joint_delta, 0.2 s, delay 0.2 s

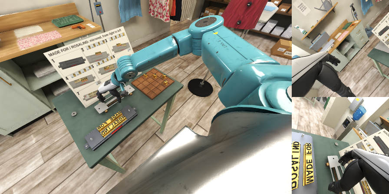R joints 96 43 -111 107 64 -36 32, 492 -112 67, 0 1 -100, 69 72 1, 69, tips 15 5 124, 23 88 125, 6 89 126. L joints 104 56 -51 94 75 -105 30, 504 352 420, 0 0 -100, -100 0 0, 96, tips 15 12 123, 21 -106 124, 4 -106 125. Torso joints 331. Base. Head -38 52. Camera 120 -46 520, 49 -38 -79, -61 -79 0

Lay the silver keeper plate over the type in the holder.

R432479576498292279897501t500500500i500500500m500500500 L501500500501500499500500 B500500500 E501500
